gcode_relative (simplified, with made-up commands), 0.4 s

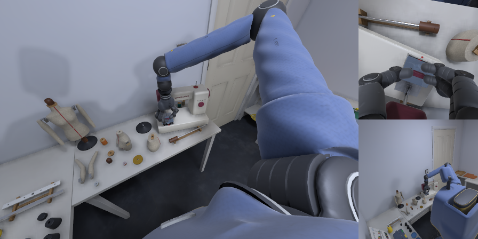R 681 -244 862, 0 0 -100, -11 99 0, 19, tips 0 -23 159, 15 15 158, -15 23 161. Base. Camera 129 -45 1430, 63 -33 -70, -46 -89 0

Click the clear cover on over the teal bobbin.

G91 G1 X-0.3 Y-1.7 Z-0.3 A0.2 B-0.4 C0.2 S4.2
M100 (middle) 0.0 -1.3 -0.8
